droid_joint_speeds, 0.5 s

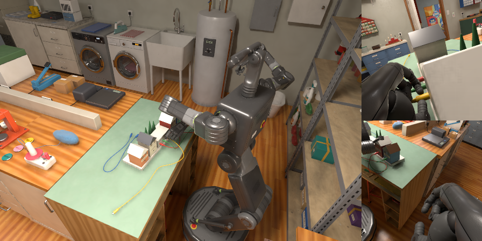R joints 133 106 -109 79 -62 101 143, 252 -565 1132, -20 35 -92, 87 50 0, 8, tips 18 30 106, 18 64 108, 6 43 74, -10 40 66, -22 39 60. L joints 83 -9 -133 82 -97 115 21, 391 116 904, 34 48 -81, 20 -88 -44, 3, tips 16 -34 106, 19 -59 110, 7 -45 63, -10 -43 56, -22 -42 51. Torso joints 383. Base. Camera -291 849 1865, 48 -61 -63, -78 -63 2

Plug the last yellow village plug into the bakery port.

[0.00, 0.00, 0.00, 0.00, 0.00, 0.00, 0.00, 0.91, 0.000, 0.000, 0.000, 0.000, 0.000, 0.000, 0.000, 0.000, 0.000, 0.000, 0.000, 0.000, 0.000, 0.000, 0.000, 0.14, -0.10, 0.01, 0.12, 0.22, 0.02, 0.11, 0.91, 0.000, 0.005, 0.000, -0.002, -0.010, -0.003, 0.000, 0.002, 0.021, 0.000, 0.005, 0.016, 0.000, 0.004, 0.011, 0.000, 0.000, 0.000, 0.000]
